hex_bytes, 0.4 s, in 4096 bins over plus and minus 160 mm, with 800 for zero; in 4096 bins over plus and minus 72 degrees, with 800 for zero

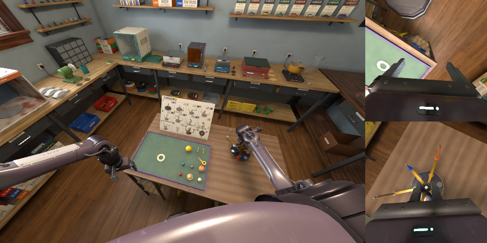R 437 722 442, 47 87 15, 31 0 -95, 24. L -331 715 249, 0 100 0, -97 0 -26, 110. Base. Camera 854, 0 75 66, 100 0 0

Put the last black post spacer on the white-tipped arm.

7B47F987B800800800FFF800800800800800800000800800800
